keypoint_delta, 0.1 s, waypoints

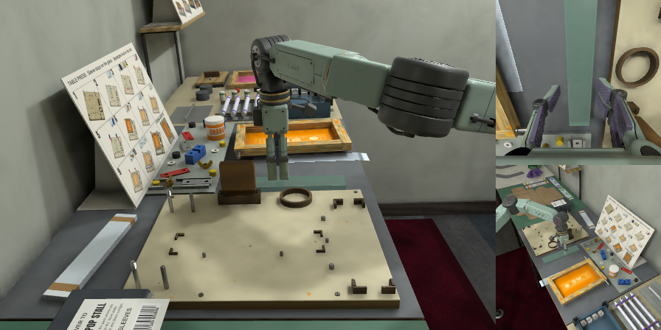R 40 403 858, 1 100 -1, -9 -1 -100, 62. Base. Camera 454, -3 42 91, 100 7 0

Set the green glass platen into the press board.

R498509501498500502498500502 B500500500
